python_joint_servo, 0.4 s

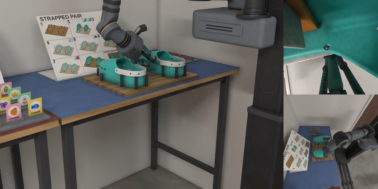R joints -41 24 79 90 -85 68 -61, 531 -36 72, 0 -81 -58, 86 29 -41, 19. Torso joints 866. Base. Camera -588 1031 449, 71 -63 -32, -66 -75 0
arm.servo_j([-0.707, 0.423, 1.373, 1.580, -1.490, 1.190, -1.069])
arm.gripper.move(0.019)
torso.move(0.866)
base.move(0.000, 0.000, 0.000)

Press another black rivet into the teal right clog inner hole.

arm.servo_j([-0.708, 0.422, 1.373, 1.578, -1.488, 1.191, -1.071])
arm.gripper.move(0.034)
